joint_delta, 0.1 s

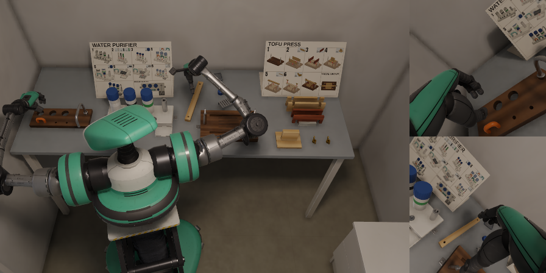R joints 96 81 -55 120 -97 88 -144, 462 -317 306, 0 0 -100, 100 1 0, 96, tips 15 -12 123, 21 106 124, 4 106 125, -13 107 122, -28 104 102. L joints 72 77 -61 93 89 -39 -5, 616 383 164, 29 -10 -95, -91 28 -30, 26, tips 15 -27 124, 23 -67 126, 6 -67 125, -10 -40 66, -21 -39 59. Torso joints 215. Base. Camera -725 -74 1533, 57 -15 -80, -25 -97 1

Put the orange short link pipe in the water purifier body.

R502499501499501502500500t500500500i500500500m500500500r500500500 L494466457401584548373499t500500501i500500500m500501500r500500500l500499499 T499 B500500500
